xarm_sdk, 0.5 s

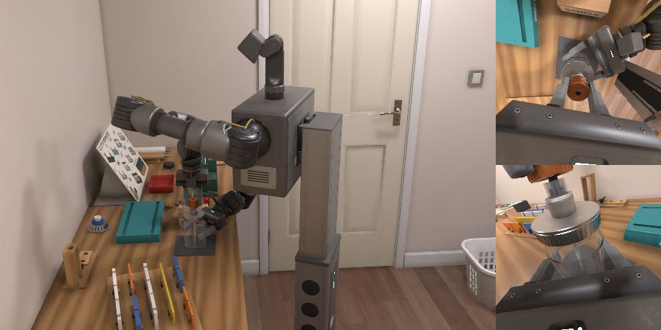R 336 59 57, 41 88 -24, 91 -42 0, 79. L 333 49 175, 0 -1 -100, -94 -34 0, 35. Base. Camera -464 1656 1016, 32 -87 -37, -94 -34 -1
right.set_servo_cartesian([336.1, 59.3, 56.8, 180.0, -76.0, 65.0])
right.set_gripper_position(611)
left.set_servo_cartesian([332.9, 49.1, 174.8, -180.0, -0.6, -70.4])
left.set_gripper_position(270)
base.move(0.0, 0.0, 0.0)

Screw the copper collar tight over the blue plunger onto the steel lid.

right.set_servo_cartesian([336.1, 59.3, 56.7, 179.6, -76.0, 65.4])
right.set_gripper_position(549)
left.set_servo_cartesian([333.2, 51.8, 153.8, -179.9, -0.2, -90.2])
left.set_gripper_position(212)
base.move(-0.1, 0.0, 0.0)
